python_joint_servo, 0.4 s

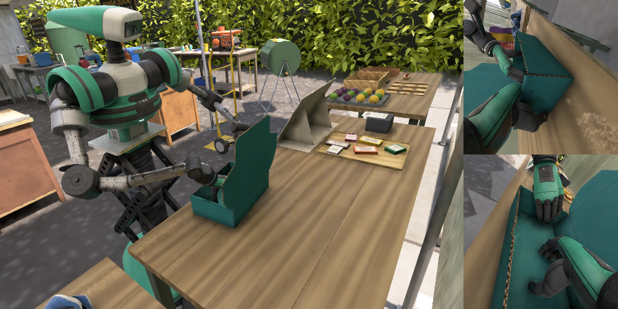R joints 37 30 -50 93 56 -58 -23, 480 -38 17, 1 0 -100, 47 88 1, 63, tips 15 8 124, 21 86 125, 4 86 125, -13 85 122, -28 89 109. L joints 27 47 -45 102 66 -37 -73, 503 127 25, 59 -1 -81, 0 100 -1, 5, tips 17 -39 123, 21 -59 124, 4 -59 125, -12 -60 122, -28 -60 110. Torso joints 287. Base. Camera 944 -679 618, -49 74 -46, 86 51 -9
right.servo_j([0.640, 0.525, -0.868, 1.619, 0.975, -1.008, -0.394])
right.gripper.move(0.063)
right.move_thumb(0.015, 0.008, 0.124)
right.move_index(0.021, 0.086, 0.125)
right.move_middle(0.004, 0.086, 0.125)
right.move_ring(-0.013, 0.085, 0.122)
right.move_little(-0.028, 0.089, 0.109)
left.servo_j([0.468, 0.816, -0.790, 1.772, 1.152, -0.648, -1.280])
left.gripper.move(0.005)
left.move_thumb(0.017, -0.039, 0.123)
left.move_index(0.021, -0.059, 0.124)
left.move_middle(0.004, -0.059, 0.125)
left.move_ring(-0.012, -0.060, 0.122)
left.move_little(-0.028, -0.060, 0.110)
torso.move(0.287)
base.move(0.000, 0.000, 0.000)

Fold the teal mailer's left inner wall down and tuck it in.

right.servo_j([0.640, 0.516, -0.878, 1.590, 0.982, -1.007, -0.415])
right.gripper.move(0.059)
right.move_thumb(0.013, 0.012, 0.125)
right.move_index(0.022, 0.085, 0.125)
right.move_middle(0.005, 0.087, 0.127)
right.move_ring(-0.013, 0.086, 0.122)
right.move_little(-0.028, 0.090, 0.108)
left.servo_j([0.413, 0.812, -0.783, 1.774, 1.047, -0.479, -1.330])
left.gripper.move(0.000)
left.move_thumb(0.013, -0.043, 0.122)
left.move_index(0.021, -0.060, 0.124)
left.move_middle(0.004, -0.056, 0.124)
left.move_ring(-0.012, -0.059, 0.120)
left.move_little(-0.028, -0.060, 0.109)
